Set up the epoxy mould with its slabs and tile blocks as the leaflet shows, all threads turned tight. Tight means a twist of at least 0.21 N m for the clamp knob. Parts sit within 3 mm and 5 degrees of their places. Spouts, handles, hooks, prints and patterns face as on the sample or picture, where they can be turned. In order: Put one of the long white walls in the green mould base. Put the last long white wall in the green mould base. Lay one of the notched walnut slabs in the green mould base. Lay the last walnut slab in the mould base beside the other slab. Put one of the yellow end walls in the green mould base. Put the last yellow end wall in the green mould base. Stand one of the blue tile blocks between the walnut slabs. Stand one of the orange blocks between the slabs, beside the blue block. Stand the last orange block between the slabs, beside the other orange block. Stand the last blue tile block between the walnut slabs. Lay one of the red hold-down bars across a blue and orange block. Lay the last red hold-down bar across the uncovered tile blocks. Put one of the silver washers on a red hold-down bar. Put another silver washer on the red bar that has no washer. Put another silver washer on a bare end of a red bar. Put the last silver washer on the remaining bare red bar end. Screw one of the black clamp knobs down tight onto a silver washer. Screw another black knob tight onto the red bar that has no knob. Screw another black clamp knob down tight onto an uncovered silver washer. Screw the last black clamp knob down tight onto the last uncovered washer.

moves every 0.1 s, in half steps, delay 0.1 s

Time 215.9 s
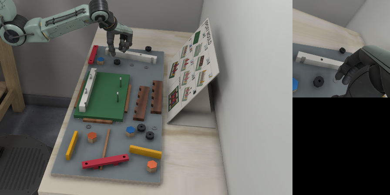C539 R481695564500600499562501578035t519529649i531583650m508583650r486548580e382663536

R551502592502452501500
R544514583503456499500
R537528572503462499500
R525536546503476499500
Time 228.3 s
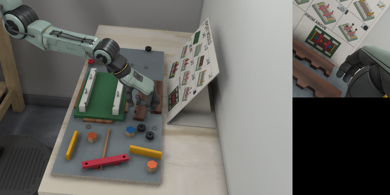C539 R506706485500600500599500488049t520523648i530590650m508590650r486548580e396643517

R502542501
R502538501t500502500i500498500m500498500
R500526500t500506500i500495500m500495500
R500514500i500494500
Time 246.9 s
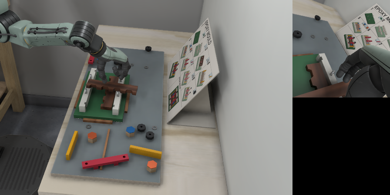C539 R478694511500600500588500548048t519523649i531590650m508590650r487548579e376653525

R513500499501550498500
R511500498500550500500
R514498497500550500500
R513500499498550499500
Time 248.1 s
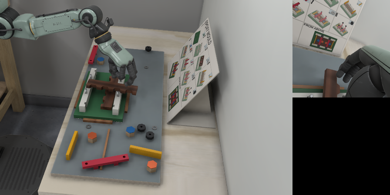C539 R487694509501600501581500442048t519523649i531590650m508590650r487548579e375654533

R513498499499550502500
R513500499499550502500
R513500499500548500500
R514498497500550500500
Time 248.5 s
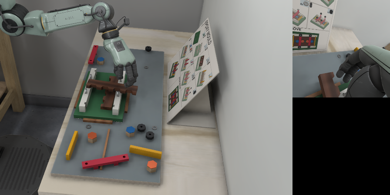C539 R490693509501600500553500415048t519523649i531590650m508590650r487548579e383651535

R514498497499550502500
R513498499499550502500
R515498499500548500500
R514498497500548500500
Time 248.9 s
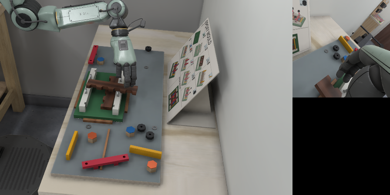C539 R493693508500600500517500401048t519523649i531590650m508590650r487548579e396646537

R511498498499546502500
R509498499499536502500
R507498498500524500500
R504500500500512500500
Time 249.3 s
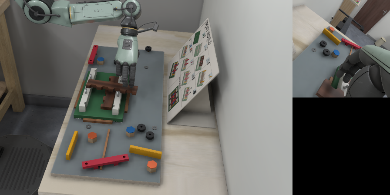C539 R495693508500600500484500401048t519523649i531590650m508590650r487548579e410637538

R500500500
hold
hold
R500520500
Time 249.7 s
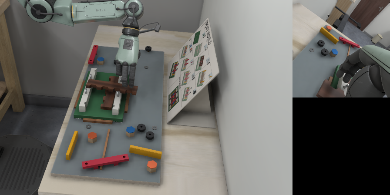C539 R495693508500600500483500402048t519523649i531590650m508590650r487548579e410637538

R499538502
R499542502
R502538501t500502500i500499500m500498500
R502526501501498498500t500505500i500495500m500494500
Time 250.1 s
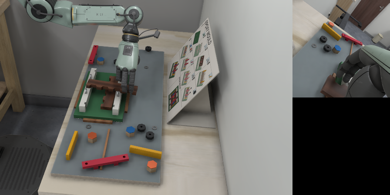C539 R495701508500600500483500401048t519523649i531590650m508590650r487548579e410637538

R500514500
Rt500504500i500495500m500494500
Rt500499500i500495500m500499499
Rt501507499i500497500m500496499r500500499
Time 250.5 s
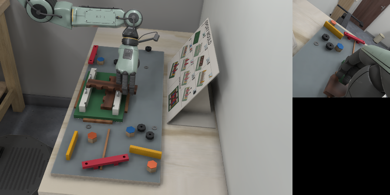C539 R495703508500600500484500401040t519526649i531585650m508584650r487548579e410637538

Rt501517496i499494498m500493497r500500497
Rt502521495i499493498m500491497r500500496
Rt501515497i499494498m499494498
Rt502515497i499491498m499493498r500500497
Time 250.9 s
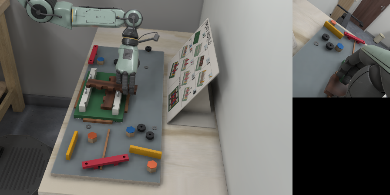C539 R495703508500600500484500401036t519529648i530585650m509582649r487548576e410637538

Rr500500497
Rt502516497r500500497
Ri500490498r500501497
Rt501517496r500501497
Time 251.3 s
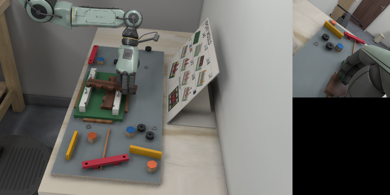C539 R495703508500600500484500401036t519529648i530585650m508581649r487548573e410637538

Rr500501497
R500496500t501518496i499489498r500501497
R500478500t502518496m499493498
R497458501t502519496r500502498
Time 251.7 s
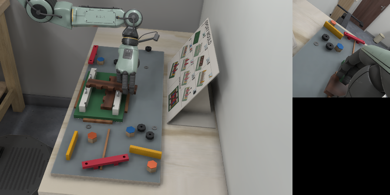C539 R495703508500600500484500401036t519529648i530585650m508582649r486550569e410637538

R492442510500490500500m499492498
R484438520499478502500t502520495i500488497
R475460531499464502500t502521494i499487497m499491497
R471486538499456502500
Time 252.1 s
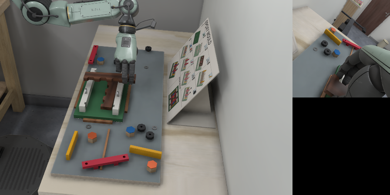C539 R493690511501600500495500400035t519529648i530585650m508581650r486551567e406640539

R469500542499452502500
R470502544499450502500
R469502542497452501500
R469502542497452501500
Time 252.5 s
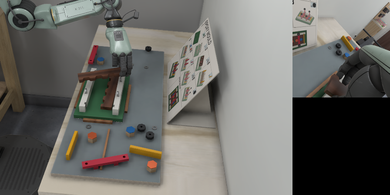C539 R486690520500600499532499405035t519529648i530585650m508581650r486551567e390648540

R469500542499452502500
R469500542501452503500
R469500542501452503500
R469500542499452502500
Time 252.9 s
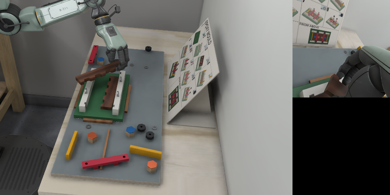C539 R479690530499600497565499424035t519529648i530585650m508581650r486551567e376653540

R469500542499452502500
R469500542499452502500
R470500540501452503500
R470502540501454503500
